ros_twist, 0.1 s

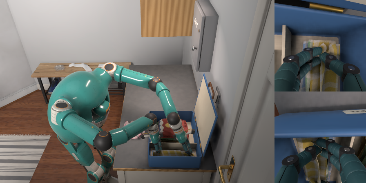R 548 -13 52, 21 2 -98, -42 90 -7, 0, tips 0 -5 146, 12 1 146, -12 5 147. L 708 54 52, 46 -4 -89, 37 -90 23, 0, tips 0 7 146, 12 -4 146, -12 -6 147. Base. Camera 940 -883 1187, -41 69 -59, 88 48 -4

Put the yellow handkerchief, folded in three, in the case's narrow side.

right_twist: {linear: {x: 0.000, y: 0.000, z: 0.000}, angular: {x: 0.00, y: 0.00, z: 0.00}}
right_gripper: {position: 0.000}
right_thumb: {thumb_x: 0.000, thumb_y: -0.017, thumb_z: 0.005}
right_index: {index_x: 0.000, index_y: 0.018, index_z: 0.007}
right_middle: {middle_x: 0.000, middle_y: 0.010, middle_z: 0.002}
left_twist: {linear: {x: 0.000, y: 0.000, z: 0.000}, angular: {x: 0.00, y: 0.00, z: 0.00}}
left_gripper: {position: 0.000}
left_thumb: {thumb_x: 0.000, thumb_y: 0.016, thumb_z: 0.013}
left_index: {index_x: 0.000, index_y: -0.020, index_z: 0.003}
left_middle: {middle_x: 0.000, middle_y: -0.011, middle_z: 0.005}
cmd_vel: {linear: {x: 0.000, y: 0.000}, angular: {z: 0.00}}
